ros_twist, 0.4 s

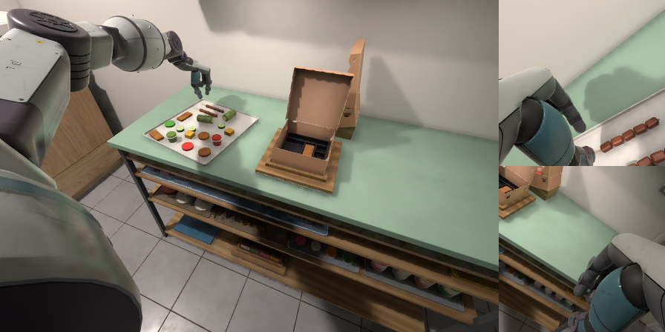R 521 -250 292, 1 0 -100, 93 38 1, 22, tips 21 36 153, 30 80 154, 6 79 154. L 766 879 72, 1 -3 -100, -98 -20 -1, 11, tips 21 -36 153, 23 -80 155, 9 -54 93. Base. Head 44 44. Camera 216 57 540, 52 50 -69, 69 -72 0

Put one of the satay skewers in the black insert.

right_twist: {linear: {x: 0.000, y: 0.000, z: 0.000}, angular: {x: 0.00, y: 0.00, z: 0.00}}
right_gripper: {position: 0.022}
right_thumb: {thumb_x: 0.000, thumb_y: 0.000, thumb_z: 0.000}
right_index: {index_x: 0.000, index_y: 0.000, index_z: 0.000}
right_middle: {middle_x: 0.000, middle_y: 0.000, middle_z: 0.000}
left_twist: {linear: {x: 0.001, y: -0.005, z: -0.013}, angular: {x: 0.00, y: 0.00, z: 0.00}}
left_gripper: {position: 0.011}
left_thumb: {thumb_x: 0.000, thumb_y: 0.000, thumb_z: 0.000}
left_index: {index_x: 0.000, index_y: 0.000, index_z: 0.000}
left_middle: {middle_x: 0.000, middle_y: 0.000, middle_z: 0.000}
cmd_vel: {linear: {x: 0.000, y: 0.000}, angular: {z: 0.000}}
head: {pan: 0.00, tilt: 0.00}
